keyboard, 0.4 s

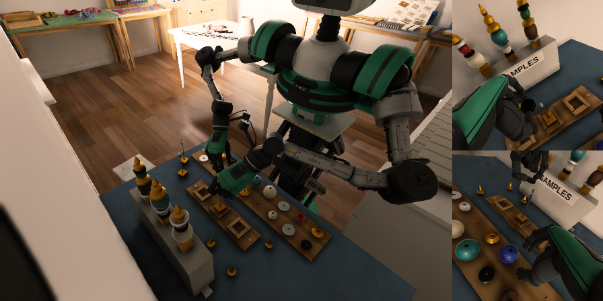R 2 625 631, 24 96 -11, -44 0 -90, 39, tips 15 20 124, 24 74 125, 6 73 125, -10 40 66, -22 39 60. L -5 554 454, -17 96 21, 83 3 55, 14, tips 17 -27 106, 17 -68 108, 6 -45 62, -10 -43 56, -22 -42 51. Base. Camera 702, 0 66 76, 100 -1 0

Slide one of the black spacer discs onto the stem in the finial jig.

R> x1 L> a4 f3 w8 k3 l2 x14
